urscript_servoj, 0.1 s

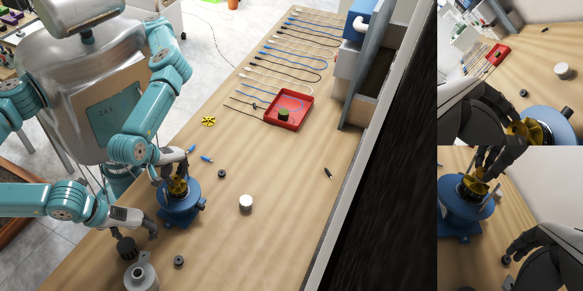R joints 104 60 -97 107 92 -48 -4, 531 -216 113, 0 0 -100, 65 76 0, 67, tips 15 6 124, 21 88 126, 4 88 125. L joints 115 -23 -111 47 105 -115 160, 495 -39 156, 1 0 -100, 10 -100 0, 21, tips 13 -28 124, 21 -63 126, 3 -64 126. Torso joints 230. Camera 1016 -354 920, -50 46 -73, 70 71 -3
servoj([1.8149, 1.0515, -1.6977, 1.8683, 1.6139, -0.8360, -0.0712]) # right
rq_move(78) # right
set_thumb([0.015, 0.006, 0.124]) # right
set_index([0.021, 0.088, 0.126]) # right
set_middle([0.004, 0.088, 0.125]) # right
servoj([2.0144, -0.4047, -1.9304, 0.8239, 1.8307, -2.0118, 2.7869]) # left
rq_move(200) # left
set_thumb([0.013, -0.028, 0.124]) # left
set_index([0.021, -0.063, 0.126]) # left
set_middle([0.003, -0.064, 0.126]) # left
set_torso([0.230])

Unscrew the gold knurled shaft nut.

servoj([2.0113, -0.4077, -1.9292, 0.8163, 1.8351, -2.0175, 2.7884]) # left
rq_move(193) # left
set_thumb([0.013, -0.026, 0.124]) # left
set_index([0.021, -0.064, 0.126]) # left
set_middle([0.003, -0.066, 0.125]) # left
